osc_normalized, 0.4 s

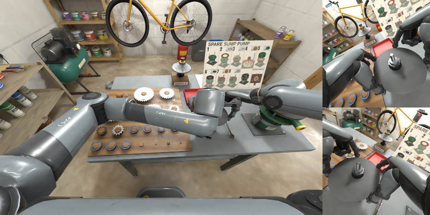R 468 -290 118, -11 30 -95, 96 26 -3, 56, tips 14 -3 123, 28 95 125, 6 44 71, -13 41 63. L 446 -173 121, 0 -19 -98, -99 -12 3, 55, tips 14 2 124, 28 -94 125, 6 -44 71, -13 -40 63. Base. Head 0 50. Camera 127 0 547, 64 0 -77, 0 -100 0

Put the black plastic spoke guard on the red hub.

[-0.002, 0.000, -0.086, 0.000, 0.000, 0.000, 0.14, 0.000, 0.000, 0.000, 0.000, 0.000, 0.000, 0.000, 0.000, 0.000, 0.000, 0.000, 0.000, 0.002, 0.002, -0.080, 0.000, 0.000, 0.000, -0.08, 0.000, 0.000, 0.000, 0.000, 0.000, 0.000, 0.000, 0.000, 0.000, 0.000, 0.000, 0.000, 0.000, 0.000, 0.000, 0.000, 0.000]
